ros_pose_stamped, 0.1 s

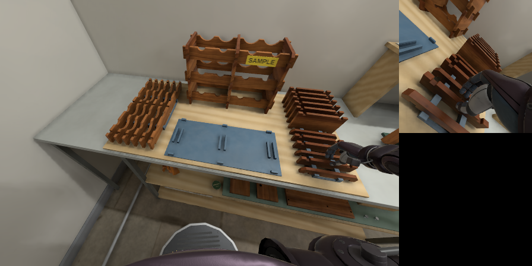R 348 -502 873, 1 0 -100, 97 -25 1, 16, tips 13 25 105, 20 54 105, 5 54 106, -8 33 55, -18 33 50. Base. Head -3 51. Camera 125 -8 1340, 63 -4 -78, -6 -100 0
pose: {position: {x: 0.3476, y: -0.5016, z: 0.8729}, orientation: {x: 0.792, y: 0.611, z: 0.002, w: 0.004}}
gripper: {position: 0.0165}
thumb: {thumb_x: 0.0126, thumb_y: 0.0248, thumb_z: 0.1047}
index: {index_x: 0.0199, index_y: 0.0538, index_z: 0.1053}
middle: {middle_x: 0.0052, middle_y: 0.0539, middle_z: 0.1055}
ring: {ring_x: -0.0084, ring_y: 0.0334, ring_z: 0.0552}
little: {little_x: -0.0181, little_y: 0.0331, little_z: 0.0504}
base: {forward: 0.0000, left: 0.0000, turn_left: 0.000}
head: {pan: -0.060, tilt: 0.892}

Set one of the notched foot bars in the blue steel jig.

pose: {position: {x: 0.3475, y: -0.5020, z: 0.8576}, orientation: {x: 0.792, y: 0.610, z: 0.002, w: 0.004}}
thumb: {thumb_x: 0.0127, thumb_y: 0.0247, thumb_z: 0.1048}
index: {index_x: 0.0199, index_y: 0.0534, index_z: 0.1054}
middle: {middle_x: 0.0052, middle_y: 0.0536, middle_z: 0.1055}
ring: {ring_x: -0.0085, ring_y: 0.0334, ring_z: 0.0551}
little: {little_x: -0.0179, little_y: 0.0331, little_z: 0.0506}
base: {forward: -0.0001, left: 0.0000, turn_left: 0.000}
